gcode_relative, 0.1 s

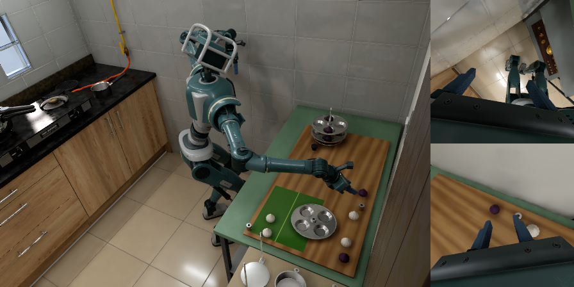R 419 -701 110, 70 -8 -71, -12 -99 -1, 45. L 251 299 267, 0 0 -100, 0 -100 0, 110. Base. Camera -265 -1489 1143, 15 78 -61, 95 -27 -12

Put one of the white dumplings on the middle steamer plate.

T1 G91 G1 X-6.1 Y-20.6 Z-6.7 A0.2 B0.0 C-1.1 S45.4
